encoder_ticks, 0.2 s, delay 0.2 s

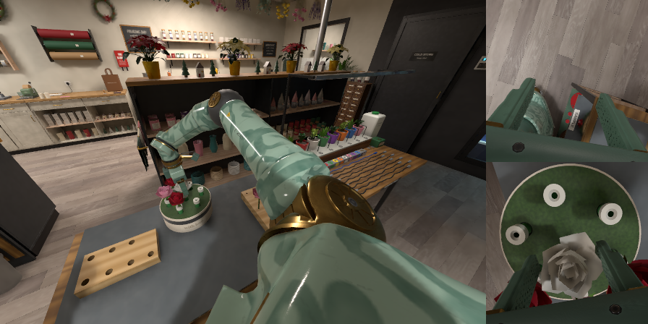R joints -63 140 26 69 -75 71 -64, 523 -451 162, -5 -9 -99, -80 60 -1, 65. L joints -21 147 35 132 -94 80 106, 364 256 332, 18 30 -94, 85 -52 0, 71. Torso joints 409. Base. Head -66 32. Camera 80 -81 617, 35 -77 -54, -91 -41 0
1335,3637,2348,2830,1194,2852,1316,65,1805,3720,2444,3551,981,2958,3249,71,409,0,0,2048,1302,2417

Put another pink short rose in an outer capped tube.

1443,3622,2312,2884,1182,2910,1302,65,1806,3721,2444,3552,981,2958,3250,71,409,0,0,2048,1303,2417
